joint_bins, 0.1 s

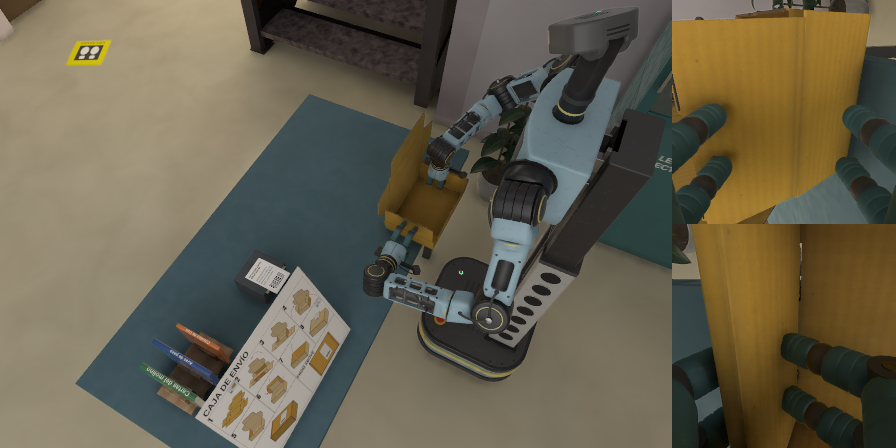R joints 35 26 -78 105 35 -105 -14, 323 -109 817, 0 -31 -95, 3 95 -31, 3, tips 19 -14 128, 19 5 124, -19 5 124, -19 -14 128. L joints -18 30 9 98 100 -92 -99, 315 208 891, -2 -93 -36, 1 36 -93, 67, tips 18 42 132, 19 -41 131, -19 -42 131, -19 42 131. Torso joints 777. Base. Camera 108 932 2121, 29 -46 -84, -88 -48 -4

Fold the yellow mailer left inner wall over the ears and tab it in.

128 128 128 128 128 128 128 0 128 128 128 128 128 128 128 128 128 128 128 128 129 126 124 130 125 131 130 162 128 128 128 128 127 128 128 128 128 128 128 128 128 128 128 128
